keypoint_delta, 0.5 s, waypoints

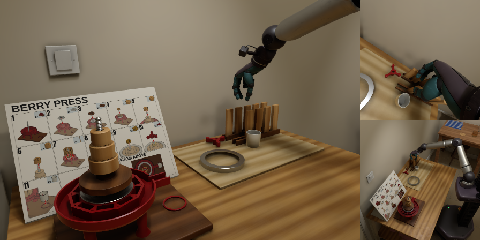R 232 200 941, 0 100 0, -48 0 88, 26, tips 15 27 124, 23 67 125, 6 67 125, -10 40 66, -21 39 60. Base. Camera 402, -1 29 96, 100 3 0

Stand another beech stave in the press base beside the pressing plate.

R539529540499500504502501495t500500500i500499500m500500500r500500499l500500500 B500500500
